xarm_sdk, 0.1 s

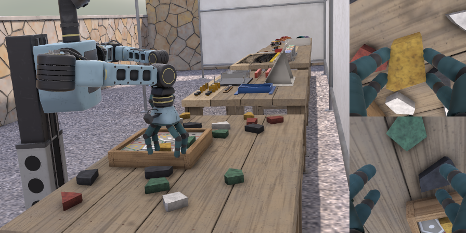R 382 -319 102, -1 1 -100, -87 49 1, 76, tips 19 -46 131, 19 46 131, -19 46 131, -19 -46 131. L 328 327 103, 0 0 -100, 61 80 0, 35, tips 19 24 131, 19 -27 131, -19 -34 131, -19 31 131. Base. Camera 476 -1552 464, -5 98 -21, 100 4 -7
right.set_servo_cartesian([382.1, -319.1, 101.7, 179.5, 0.3, -119.6])
right.set_gripper_position(576)
right.move_thumb(18.6, -45.8, 131.0)
right.move_index(18.6, 46.0, 131.4)
right.move_middle(-18.6, 45.8, 131.1)
right.move_ring(-18.6, -45.9, 131.2)
left.set_servo_cartesian([328.1, 327.3, 102.6, -179.9, -0.1, 142.7])
left.set_gripper_position(264)
left.move_thumb(18.6, 24.3, 130.5)
left.move_index(18.6, -26.6, 131.1)
left.move_middle(-18.6, -33.6, 130.9)
left.move_ring(-18.6, 31.0, 130.8)
base.move(0.0, 0.0, 0.0)

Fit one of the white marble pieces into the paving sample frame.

right.set_servo_cartesian([390.8, -379.3, 97.6, 179.9, -0.2, -131.1])
right.set_gripper_position(579)
right.move_thumb(18.6, -46.1, 130.9)
right.move_index(18.6, 46.2, 131.3)
right.move_middle(-18.6, 46.2, 131.1)
right.move_ring(-18.6, -46.3, 131.2)
left.set_servo_cartesian([348.6, 262.5, 113.2, -179.8, -0.1, 143.2])
left.set_gripper_position(154)
left.move_thumb(18.6, 18.6, 129.3)
left.move_index(18.6, -16.3, 128.9)
left.move_middle(-18.6, -24.0, 129.6)
left.move_ring(-18.6, 21.8, 129.1)
base.move(0.1, 0.0, 0.0)
